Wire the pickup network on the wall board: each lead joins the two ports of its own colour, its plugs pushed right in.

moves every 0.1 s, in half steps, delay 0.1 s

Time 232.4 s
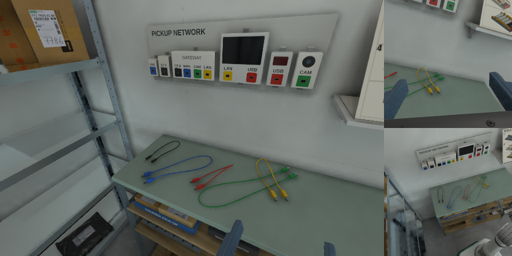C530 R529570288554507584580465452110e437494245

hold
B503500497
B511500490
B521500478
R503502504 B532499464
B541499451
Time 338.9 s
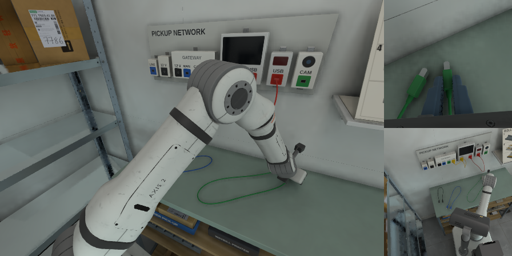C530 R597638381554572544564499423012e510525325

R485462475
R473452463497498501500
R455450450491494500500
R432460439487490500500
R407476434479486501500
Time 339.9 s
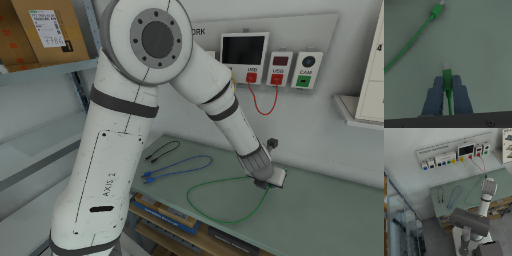C530 R561624358547583529575480436012e484503311

R386488488460494492500
R387474495457494484500
R387454504456492477500
R393438511459492469500
R400426519466490468500
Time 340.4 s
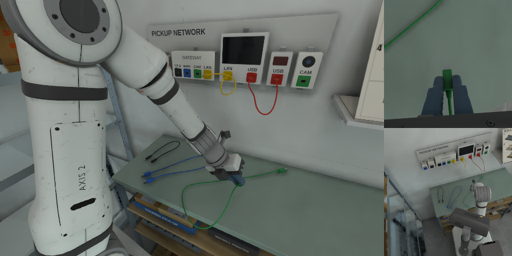C530 R533616356558581502573449454012e463496309

R407420524473490467500
R411416529478488467500
R414414532482486469500
R414410537485484471500
R414408541487482472500
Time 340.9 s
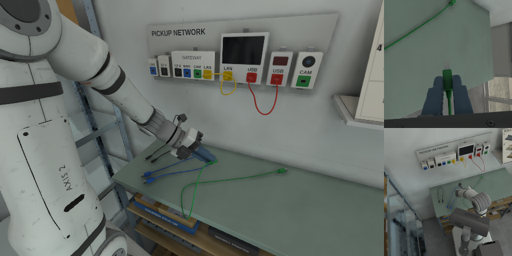C530 R510595363580560495557422475012e449494301

R419408550490478471500
R424408557491478473500
R434406568492476474500
R444406580493476472500
R460410594496476471500
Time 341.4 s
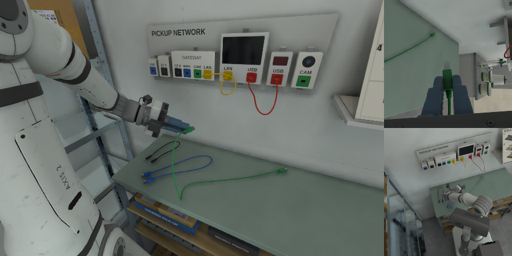C530 R491571377592539508540409491012e445493296

R472416604498478472500
R489422612499480471500
R503426619498480468500
R517434619498482468500
R527444615499484469500
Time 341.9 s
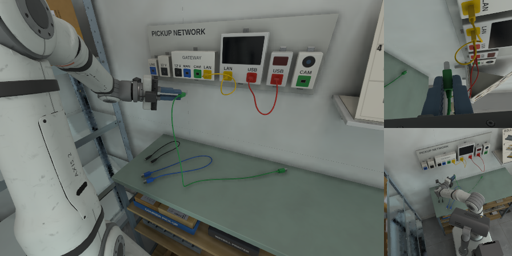C530 R487550405596515524516401498012e443495308

R537458599499488475500
R545474581500492482500
R543486554501494489500
R532494531
R518498513
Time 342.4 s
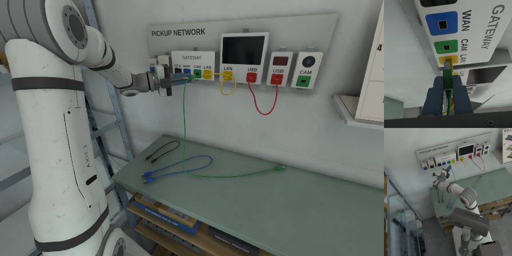C530 R496543425595499532499400499012e444499323

hold
hold
hold
hold
R502500505498500499500
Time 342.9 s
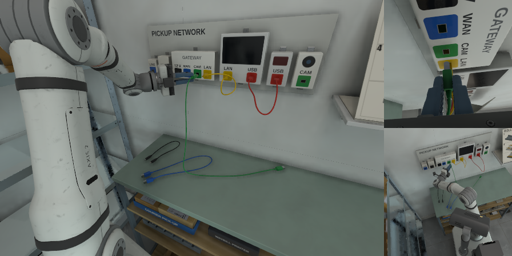C530 R497543426595499532499400499012e445499324

R501498512496500498500
R502498514496500498500
R501498512
R503500512498500499500
R505500513
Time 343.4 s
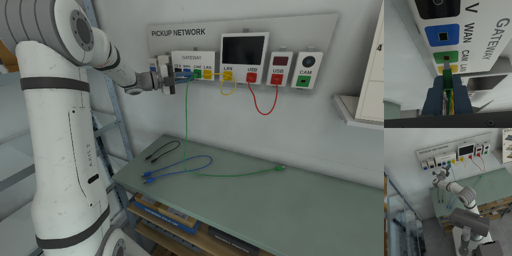C530 R498542429595499532499400501012e445500326

R508500515
R510498516
R511498519
R513500524
R512500521
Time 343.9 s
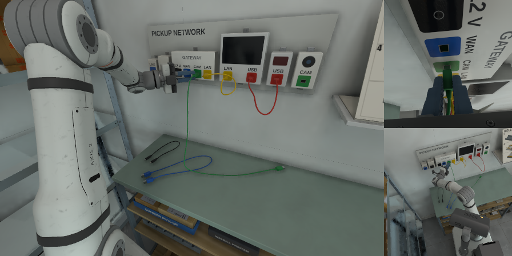C530 R499542433595499531499400501012e445501329

R513500524
R515500525
R512500521
R511500519
R510500516
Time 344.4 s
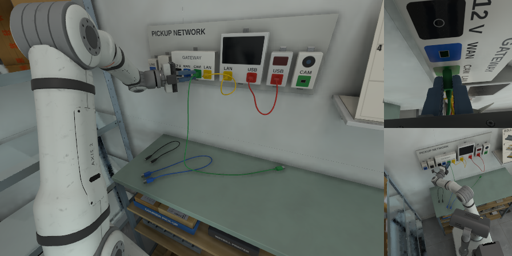C530 R500542434595499530499400502012e445502332

R506500510
R505500504
R502500501
R501500498
R499500497
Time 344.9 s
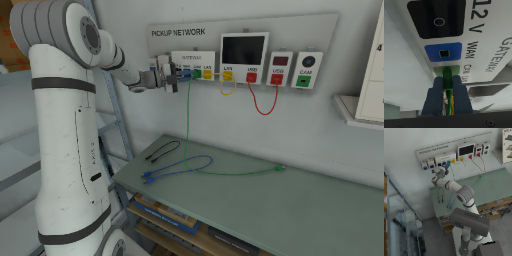C530 R500542434595499531499400502012e445502331

hold
hold
R499500497500500500515
hold
hold
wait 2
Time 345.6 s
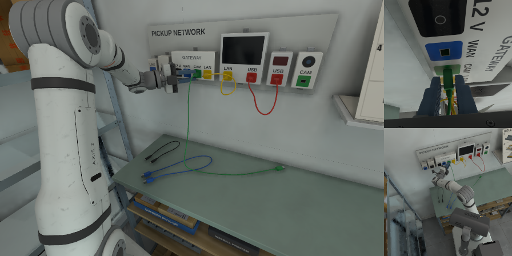C530 R500542433595499532498400501023e445501330

hold
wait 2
R492500498
R481500493
R461502479502500501500
R447506462
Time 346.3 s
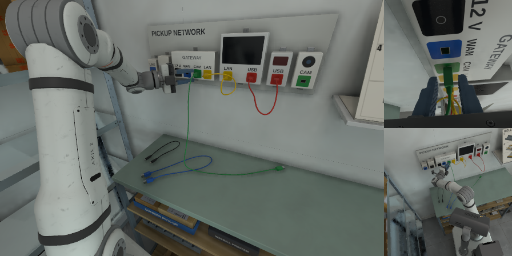C530 R497542432595499532498400501027e445501330

R446518437505504504500
R455530414510506507500
R472540396514510509500
R484546384515512511500
R499552377517516515500
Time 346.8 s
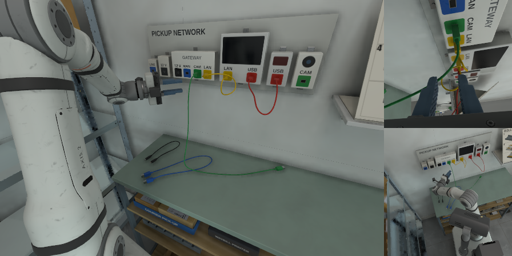C530 R486549412596501528503400494027e442497319

R511558375520518518512
R525564379520522523500
R535568386521524526500
R544574399524526529500
R554580410530528530500
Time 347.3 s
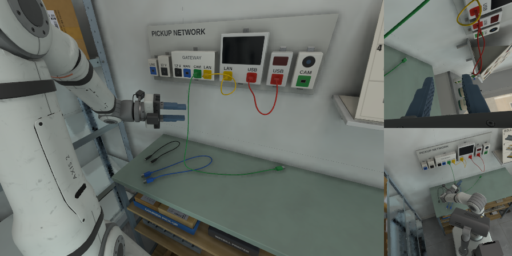C530 R491564382598515513518405475039e444494305

R568584431535530530500
R580584447538530527500
R590582470538524523500
R594578485537520515500
R599578496536514513500
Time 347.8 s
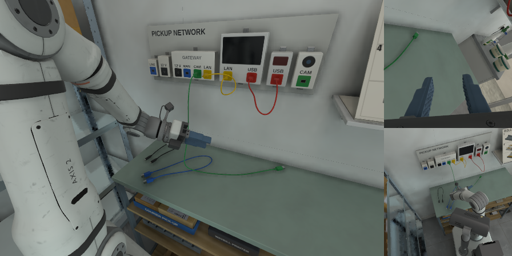C530 R511585368593536499528424442039e447494305

R604578505534510512500
R601580511533504514500
R597580515532500513500
R594584521530498516500
R595584528530498521500
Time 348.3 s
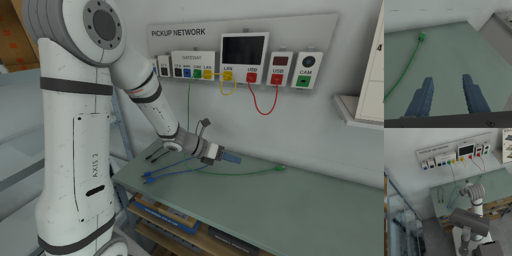C530 R537606369588546505531448421039e460499320

R598582536531496524500
R601574544530494525500
R605556550530494525500
R605534554528496525500
R603512558524496520500
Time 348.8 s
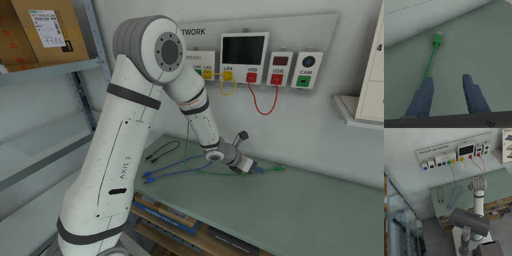C530 R562625379576562521541479411039e481508330

R597498557522494515500
R583508549515496510500
R565526535509496504500
R542532524
R521526512503498499500
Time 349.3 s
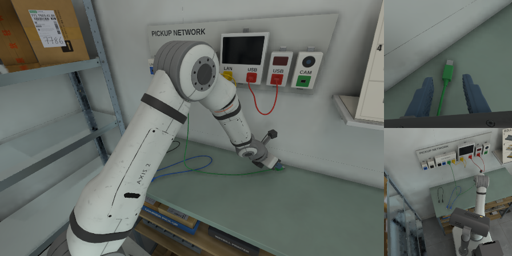C530 R583630391569566531545496411039e495517333

R506512505
hold
hold
hold
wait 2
R502500501498506504495
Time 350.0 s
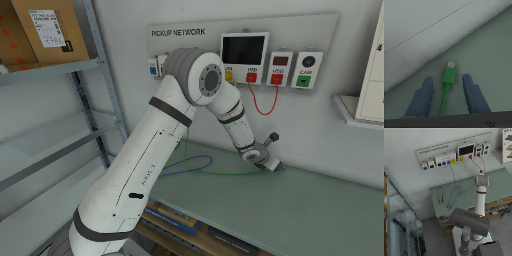C530 R584632392569565532545496411039e498520335

R502500501498514508500
R503502504498520513500
R503502504499526515500
R505506504499526515500
R506514505498522513500
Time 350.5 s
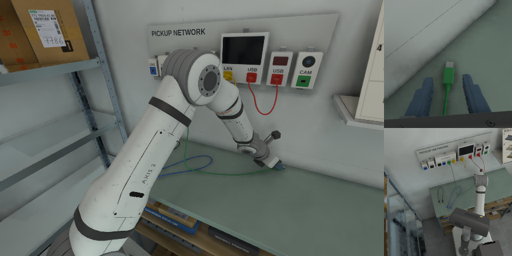C530 R585632392567571522533498406039e498521337

R512520503498516510500
R516522503
R518520504
R514514502
R508508502500500500466
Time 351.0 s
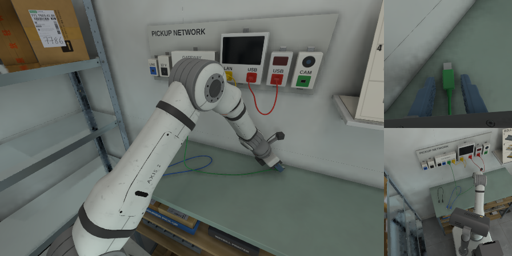C530 R588637393564576513522499402034e501526340

hold
hold
hold
hold
hold
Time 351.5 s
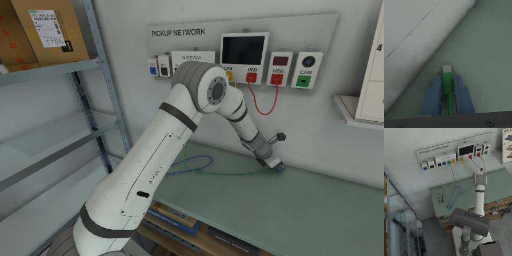C530 R589638394564576513522499402015e502527341

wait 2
R496490494
R493478486
R489458472501498498500
R482446458502494501500
R479432437504486502500
R477428418504476500500
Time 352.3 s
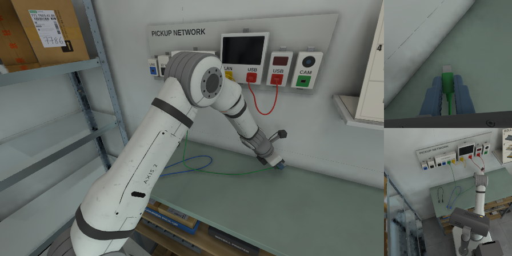C530 R587631389564575515524499403015e498521335

R480426417505470498500
R481426429507468499500
R483418439506468501500
R484404441505468498500
R484388446502468496500
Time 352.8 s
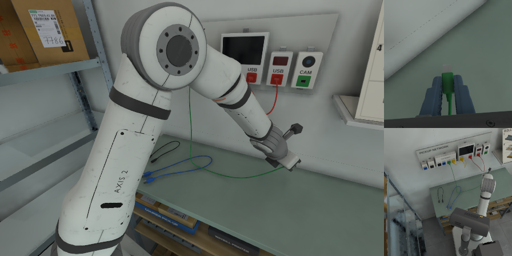C530 R582611370558574535547505412015e487505314

R484378455500470496500
R481374466497472496500
R477372478495474496500
R475372492495476497500
R472374509495476502500
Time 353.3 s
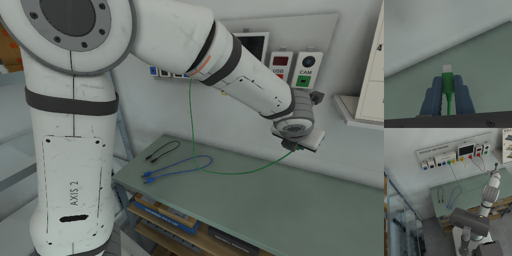C530 R578580360549572549568503427015e470496300

R476378526494476504500
R484382543491476505500
R503392559490474506500
R525406569490472506500
R543436572491476505500
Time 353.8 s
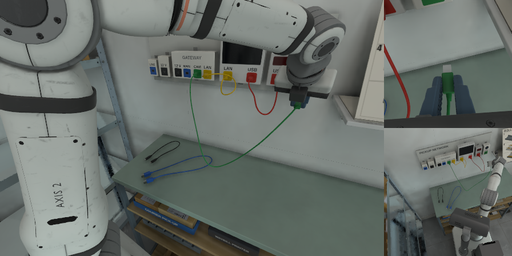C530 R573549367536577553582500443015e466495299

R549470570494482504500
R540496559497488501500
R527508542
R512508521
hold
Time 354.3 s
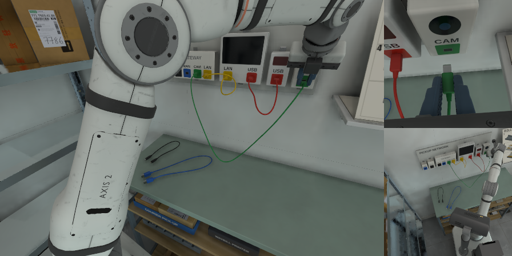C530 R583541383526581553590500455015e484502309

hold
R500500500
hold
hold
hold
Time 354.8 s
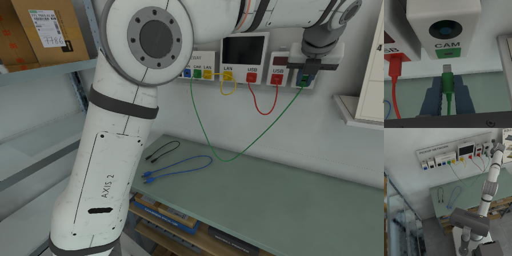C530 R584542384527580553589500455015e484503310

hold
R503500504503500499500
R508500506506500496500
R510502507509500495500
R509502509510500494500
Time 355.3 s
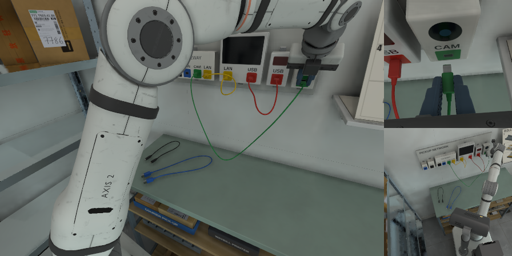C530 R584542385528579555589500455015e484503310

R508500511
R507498512
R508500515
R509500518
R508500520
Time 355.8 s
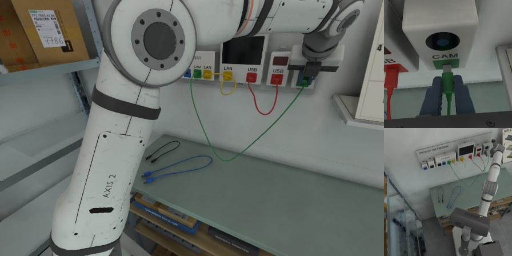C530 R586542388530576558589499455015e485503310

R511500523
R510500520
R511500523
R512500526
R510500520
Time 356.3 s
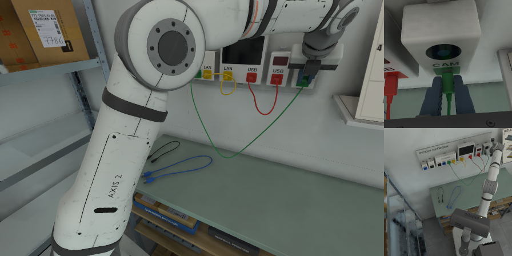C530 R588542390529577557590500455015e488505313

hold
R507500517
R506500512
R502500505
R499500502
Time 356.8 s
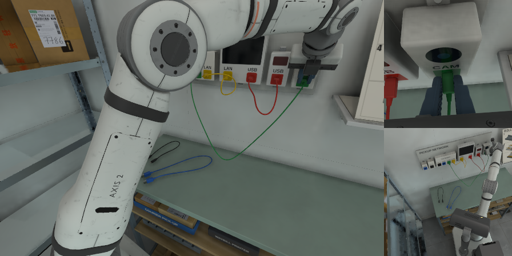C530 R588542390529577557590499455015e489505313

R498500499
R499500497
hold
hold
hold
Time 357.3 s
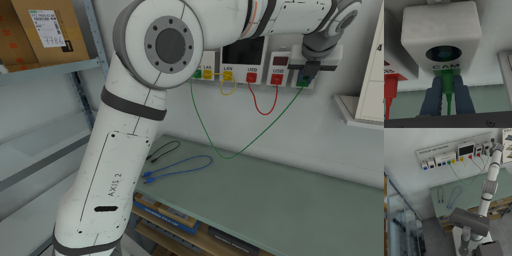C530 R588542390530576558589499455015e487505312

hold
hold
R499500497500500500515
hold
hold
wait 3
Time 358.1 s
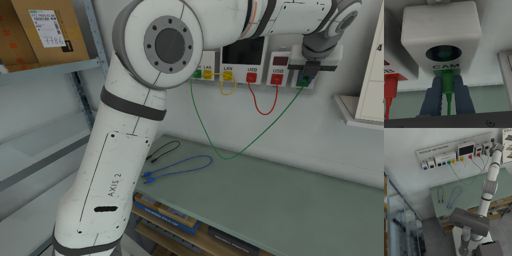C530 R588542390530575559589499455015e487505312

hold
hold
hold
hold
R496492494
R493484488
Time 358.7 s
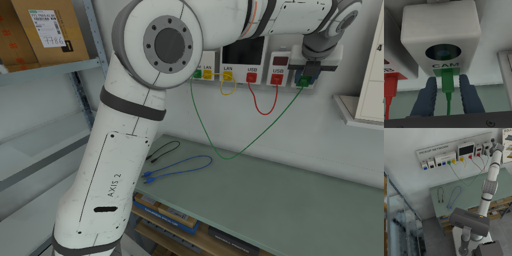C530 R588542390530576558589499455030e487504312

R484466473
R478456458
R471454449505506504500
R466464446510512507500
R463488451518522513500
